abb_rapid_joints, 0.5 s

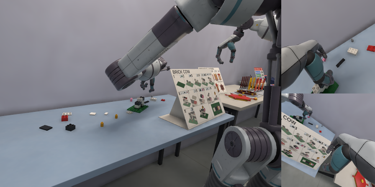R joints 83 56 -69 117 -104 79 -158, 594 -178 381, -17 -14 -98, 78 59 -22, 45, tips 21 26 153, 30 90 155, 5 91 154. L joints 37 40 -36 100 12 -84 68, 702 328 109, 2 1 -100, -82 -57 -2, 33, tips 24 -21 138, 24 -95 140, 9 -54 92. Torso joints 557. Base. Camera -554 477 394, 97 -8 -24, -6 -99 9
T_ROB_R: MoveAbsJ [83.5,55.7,-68.7,117.2,-103.8,78.6,-157.8], vmax, fine, tool0;
T_ROB_R: g_MoveTo 44.5;
T_ROB_R: Set_thumb [21.0,25.6,153.3];
T_ROB_R: Set_index [30.1,90.3,154.5];
T_ROB_R: Set_middle [5.5,90.6,154.3];
T_ROB_L: MoveAbsJ [36.6,40.1,-36.1,100.1,12.4,-84.2,68.1], vmax, fine, tool0;
T_ROB_L: g_MoveTo 33.4;
T_ROB_L: Set_thumb [23.5,-20.9,138.4];
T_ROB_L: Set_index [23.9,-95.2,139.8];
T_ROB_L: Set_middle [8.8,-54.1,92.5];
Set_torso [557.4];
Set_base [0.0,0.0,0.0];

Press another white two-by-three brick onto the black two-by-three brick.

T_ROB_R: g_MoveTo 44.6;
T_ROB_R: Set_thumb [21.3,26.0,153.3];
T_ROB_R: Set_index [30.0,90.1,155.0];
T_ROB_R: Set_middle [5.5,90.5,154.2];
T_ROB_L: MoveAbsJ [44.7,38.1,-40.2,88.7,25.5,-66.3,42.5], vmax, fine, tool0;
T_ROB_L: g_MoveTo 33.9;
T_ROB_L: Set_thumb [23.0,-20.4,138.6];
T_ROB_L: Set_index [23.9,-95.1,139.9];
T_ROB_L: Set_middle [8.8,-54.4,92.2];
